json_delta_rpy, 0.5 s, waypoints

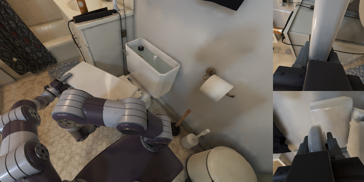R 303 -138 219, 12 -99 -2, -1 2 -100, 42. L 670 12 216, 45 -89 -2, -1 2 -100, 42. Camera 2 -43 762, 48 -34 -81, -58 -81 0

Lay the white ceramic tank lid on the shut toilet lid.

{"right": {"position": {"x": -0.6, "y": 0.5, "z": -111.0}, "rotation": {"roll": -1.9, "pitch": -1.6, "yaw": 0.4}, "grip": 0.34}, "left": {"position": {"x": 0.3, "y": -0.5, "z": -112.0}, "rotation": {"roll": -1.9, "pitch": -1.7, "yaw": -0.1}, "grip": 0.34}}
